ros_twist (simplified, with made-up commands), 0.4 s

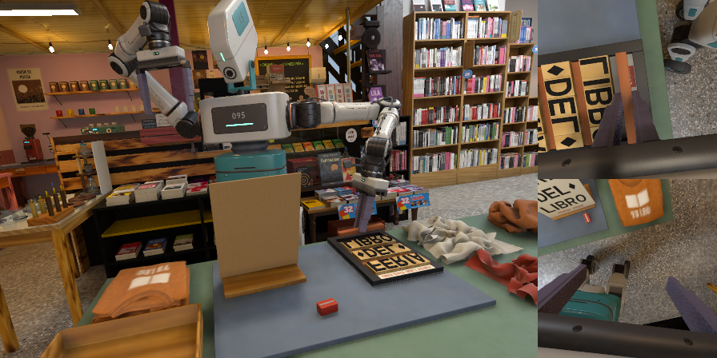R 338 -156 483, 0 0 -100, 0 -100 0, 128. L 241 398 67, 9 -22 -97, -92 -39 0, 16. Base. Camera 1127 297 423, -96 -20 -20, -19 98 -8

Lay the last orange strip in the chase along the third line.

right_twist: {linear: {x: 0.000, y: 0.000, z: 0.000}, angular: {x: 0.00, y: 0.00, z: 0.00}}
right_gripper: {position: 0.128}
left_twist: {linear: {x: 0.009, y: -0.003, z: -0.052}, angular: {x: 0.00, y: 0.00, z: 0.00}}
left_gripper: {position: 0.011}
cmd_vel: {linear: {x: 0.000, y: 0.000}, angular: {z: 0.000}}
